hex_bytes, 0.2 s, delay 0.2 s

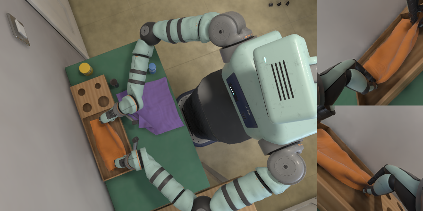R -250 1136 51, -35 93 -15, -86 -38 -33, 0, tips 12 32 106, 14 44 106, 6 38 52. L -158 1137 -121, 4 100 1, 93 -4 36, 0, tips 12 -29 104, 14 -41 105, 6 -38 53. Base. Camera 1165, 0 99 11, 100 0 0

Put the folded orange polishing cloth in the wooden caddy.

800800800800800800FE48008008008008008008008008008068018037DF7F67FFFFF800800800800800800800800800800800800
